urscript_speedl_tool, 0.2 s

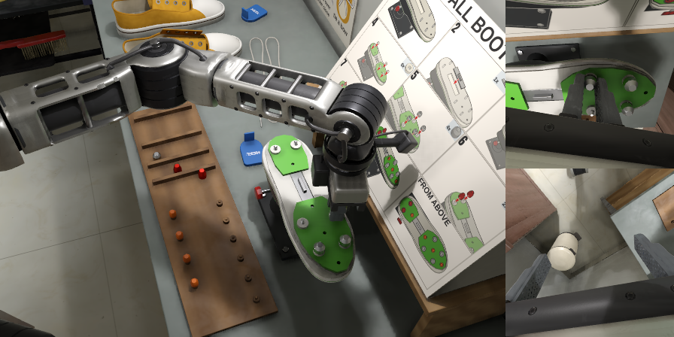R -146 517 91, 0 100 0, 9 0 100, 110. L 130 692 461, 0 100 0, 2 0 -100, 16. Base. Camera 873, 0 79 61, 100 0 0

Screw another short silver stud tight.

speedl(in_tool([0.000, 0.000, 0.000, 0.00, 0.00, 0.00]), a=5) # right
rq_move(0) # right
speedl(in_tool([0.000, 0.000, 0.000, 0.00, 0.00, 2.27]), a=5) # left
rq_move(235) # left
set_base([0.000, 0.000, 0.00])
